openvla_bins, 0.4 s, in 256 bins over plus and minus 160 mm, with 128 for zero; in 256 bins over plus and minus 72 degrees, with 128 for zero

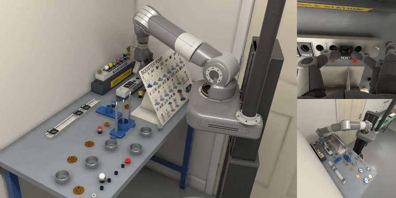R -38 -149 2085, -3 82 57, 50 -48 72, 26, tips 0 -27 158, 30 111 168, 0 22 160, -30 111 167. Base. Camera 1903, 6 -85 -53

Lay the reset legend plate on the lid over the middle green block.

128 132 131 128 128 128 19 128 128 128 128 128 128 128 128 128 128 128 128 128 128 128
